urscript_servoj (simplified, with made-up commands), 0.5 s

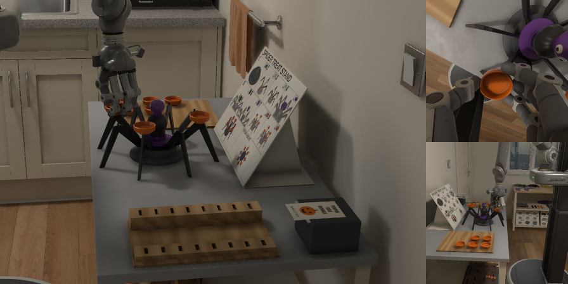R joints -25 40 -13 136 51 8 20, 406 59 136, 2 -4 -100, 49 -87 5, 53, tips 0 -40 175, 30 15 177, 0 37 179, -30 21 178. Torso joints 920. Base. Camera 263 -1825 781, 20 91 -37, 98 -21 3
servoj([-0.4325, 0.6996, -0.2310, 2.3727, 0.8972, 0.1455, 0.3512])
rq_move(165)
set_thumb([0.000, -0.040, 0.175])
set_index([0.030, 0.015, 0.177])
set_middle([0.000, 0.037, 0.179])
set_ring([-0.030, 0.021, 0.178])
set_torso([0.920])
set_base([0.000, 0.000, 0.0000])

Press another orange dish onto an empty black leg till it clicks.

servoj([-0.5347, 0.6532, -0.3321, 2.3865, 0.8440, 0.2237, 0.3835])
rq_move(115)
set_thumb([0.000, -0.055, 0.175])
set_index([0.030, 0.052, 0.177])
set_middle([0.000, 0.050, 0.178])
set_ring([-0.030, 0.053, 0.177])
set_base([0.000, 0.000, -0.0002])
